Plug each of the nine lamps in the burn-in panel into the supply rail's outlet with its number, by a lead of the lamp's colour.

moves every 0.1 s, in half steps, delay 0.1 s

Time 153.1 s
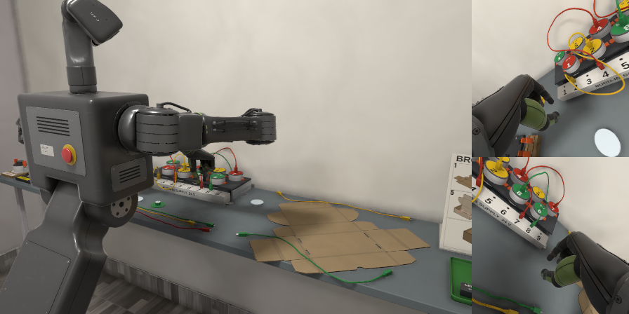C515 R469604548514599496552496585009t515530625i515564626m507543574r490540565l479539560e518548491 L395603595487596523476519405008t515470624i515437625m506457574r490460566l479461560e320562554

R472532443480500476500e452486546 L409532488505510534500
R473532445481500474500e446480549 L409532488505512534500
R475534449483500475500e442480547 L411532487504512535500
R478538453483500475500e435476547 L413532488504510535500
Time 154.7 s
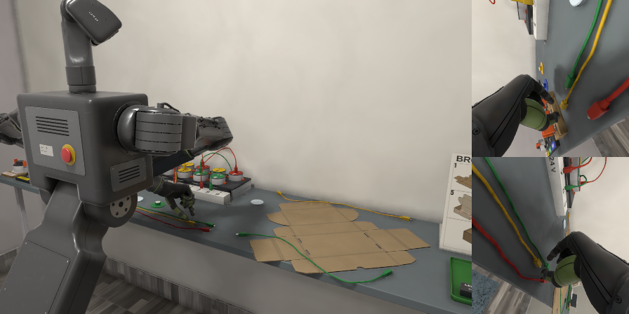C515 R460627526558574467551498586009t515530625i515564626m507543574r490540565l479539560e486556512 L353628590437568538449502414008t515470624i515437625m506457574r490460566l479461560e305557543

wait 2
R502502497 L504500498
hold
L501500498
hold
R501502498
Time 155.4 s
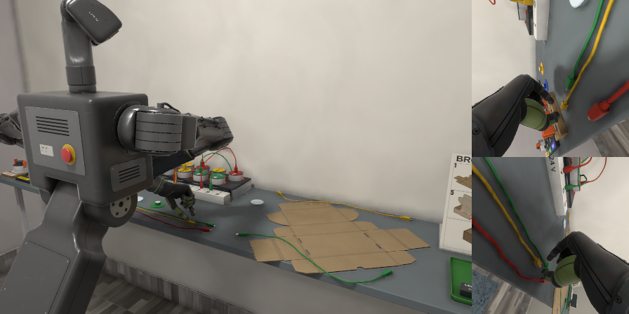C515 R460627526558574467551498586009t515530625i515564626m507543574r490540565l479539560e486556512 L354628591438568538449502414008t515470624i515437625m506457574r490460566l479461560e305558543

R503508499 L501506498499502497500
R504516500500498500500e505510496 L501514498498502496500
R504522500500496500500e506516494 L501522498
R503526499e504520493 L502524497
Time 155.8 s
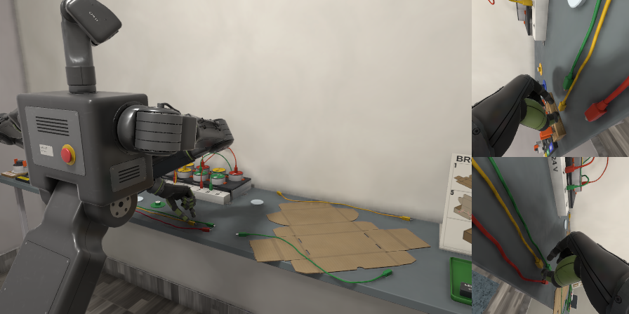C515 R461629527558574467550498586009t515530625i515564626m507543574r490540565l479539560e487557511 L354630591439569538448502414008t515470624i515437625m506457574r490460566l479461560e305557542

R501522498e503514495 L502522497
R499516497e503512495 L499516497
R501510498 L499510497
hold
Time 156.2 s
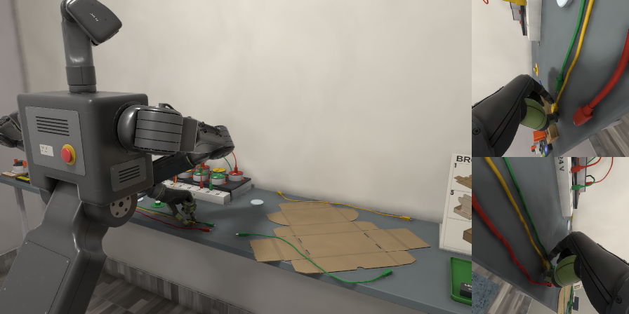C515 R461633527559574468550498587008t515530625i515564625m507543574r490540565l479539560e487562510 L354634591439570538448502414008t515470624i515437625m506457574r490460566l479461560e306560543

Lt501501500
hold
hold
R501502498500500500500
Lt502501501i500499500
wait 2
Lt502502501
hold
Lt503502500
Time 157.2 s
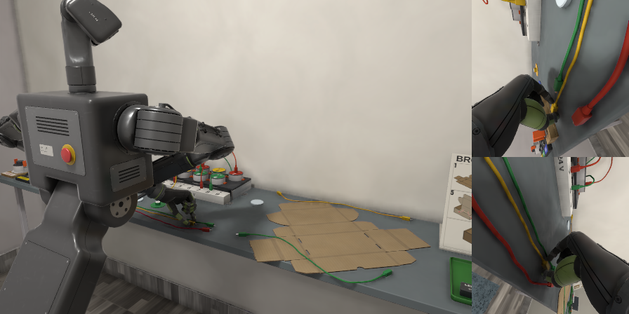C515 R461633527559574468550498587008t515530625i515564625m507543574r490540565l479539560e487562509 L354634591439570538448502414008t514470625i515436625m506457574r490460566l479461560e306560543

hold
Rt500493500i500507500
Rt500492500i500510500
R501502498i500511500
Ri500509500 Lt503502501
Ri500506500
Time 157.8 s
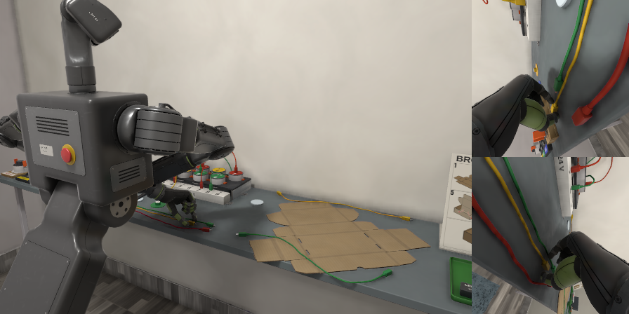C515 R461633527559574468550498587019t515523625i515571625m507543574r490540565l479539560e487562509 L354634591439569538448502414009t514470624i515436625m506457574r490460566l479461560e306560543

Lt504502501
Ri500501500
Ri500499500
hold
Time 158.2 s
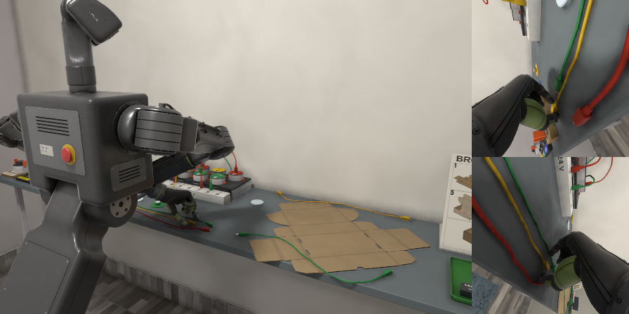C515 R461633527559574468550498587023t515522625i515576625m507543574r490540565l479539560e487562509 L354634591439569538448502414009t514470624i515436625m506457574r490460566l479461560e306560543

Ri500498500
Ri500497500
Rt500505500i500496500 Lt502496500i500505500
Ri500496500 L499502497t501495500
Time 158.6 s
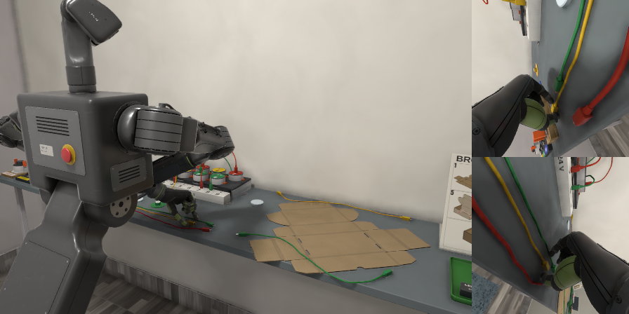C515 R461633527559574468550498587022t515522625i515575625m507543574r490540565l479539560e487562509 L354634591439569538448502414009t515470625i515436625m506457574r490460566l479461560e306560543

Rt500505500i500496500 Lt501494500i501505500
Rt500505500i500496500 L501502498t501494500i501506500
Rt500505500i500496500 Lt501494500i501505500
Rt500505500i500495500 Lt501498499i500502499
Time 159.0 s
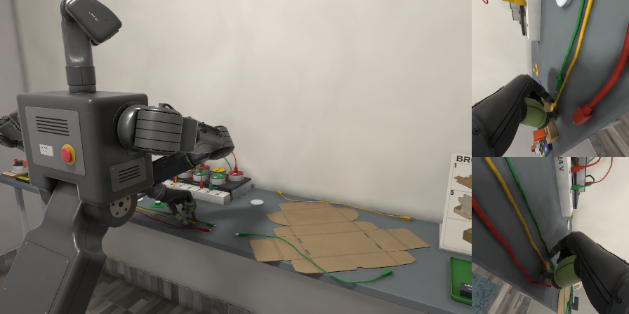C515 R461633527559574468550498587014t515527625i515570625m507543574r490540565l479539560e487562509 L354634591439570538448501414002t514466625i516441626m506457574r490460566l479461560e306560543

Rt500505500i500495500 Lt501493498i501506498m500500499r500500499l500500499
Rt500505500i500495500 Lt501489496i501510496m500500497r500500497l500500497
Rt500505500i500495500 Lt501491497i501508497l501500497
Rt500505500i501494500 Lt501491497i501509497m500500497r500500497
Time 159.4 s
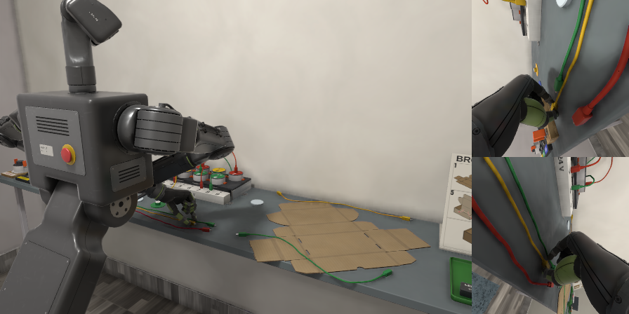C515 R461633527559574468550498587006t515533625i515566626m507543574r490540565l479539560e487562509 L354634591439570538448502414000t514465625i516442626m506457573r490460565l479461559e306560543

Rt500505500i501494500 Lt501495498i501506498m500500497r500500497l501499497
Rt500505500i501493500 Lt501496499m500500497
Rt500502500 Li501505498m500500497r500499497
Rt500507498i501491498m500500499 Lm500500497l500499499
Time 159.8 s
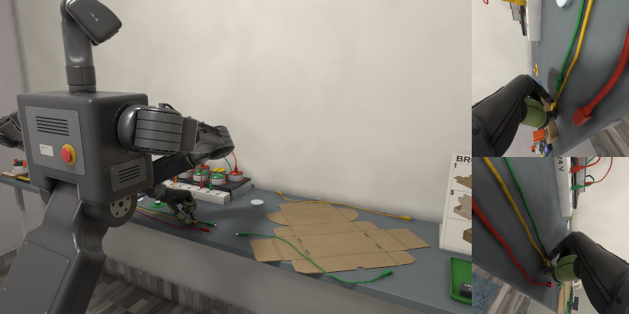C515 R461632527559574468550498587000t515538625i515562626m507543574r490540565l479539560e487562509 L354634591439570538448502414001t515465624i516442626m506456570r490460561l479460555e306560543

Rt501512496i502487496m500500497r500500498l500500498 Lt501493498i501506498r499499499l500499499
Rt502516495i503484495r500500497 Lt501495499i501505499m500500498r499499499
Rm500500497l501500497
Rm500500497r500500497 Lt501494498
